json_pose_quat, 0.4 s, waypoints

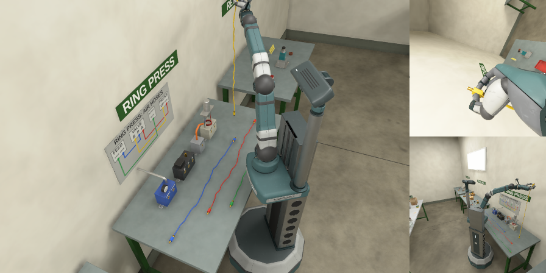R 56 -671 847, 50 -81 31, -73 -59 -36, 3, tips 17 33 107, 19 58 108, 6 45 63. Base. Camera 477 1004 1473, -8 -71 -70, -98 17 -7
{"arm": {"position": [0.056, -0.671, 0.847], "rotation": [0.251, 0.448, -0.379, 0.769], "gripper": 0.003, "thumb": [0.017, 0.033, 0.107], "index": [0.019, 0.058, 0.108], "middle": [0.006, 0.045, 0.063]}, "base": [0.000, 0.000, 0.000]}

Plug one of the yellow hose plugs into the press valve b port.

{"arm": {"position": [0.032, -0.699, 0.830], "rotation": [0.279, 0.435, -0.362, 0.776], "gripper": 0.000, "thumb": [0.019, 0.054, 0.092], "index": [0.024, 0.032, 0.087]}}
